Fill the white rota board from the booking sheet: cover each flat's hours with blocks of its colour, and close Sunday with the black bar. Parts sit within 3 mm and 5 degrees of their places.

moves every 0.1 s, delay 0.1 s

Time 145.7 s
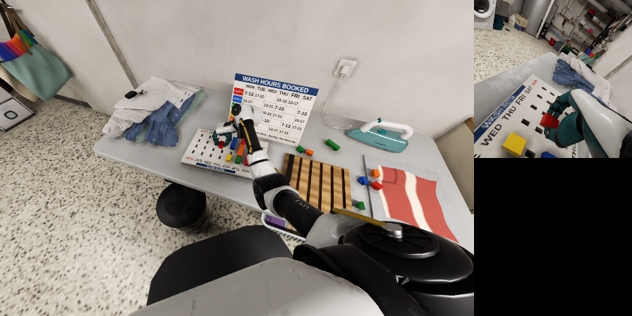C555 R488649379484599495404486523019t514530624i524564625m507564626r490543556l478542551e534613301 E483552

R500504499
R499504499
R499505499
R499505499
R499505498
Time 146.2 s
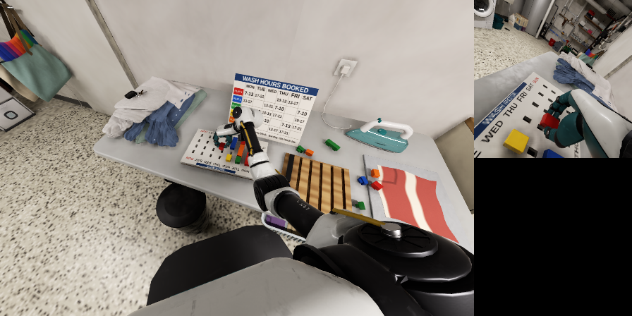C555 R489652379484599496404485523019t514530624i524564625m507564626r490543556l478542551e534614300 E483552

R499505498
R499504498
R499504499
R500504499
R500503499
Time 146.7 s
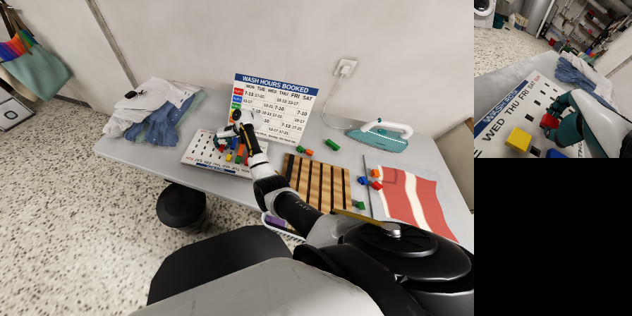C555 R489656379484599496404485523019t514530624i524564625m507564626r490543556l478542551e534614300 E483552

R501501500501500499500
R502500501502500497500
R501499500503500493500
R498499499504500489500
R496501498503500489500
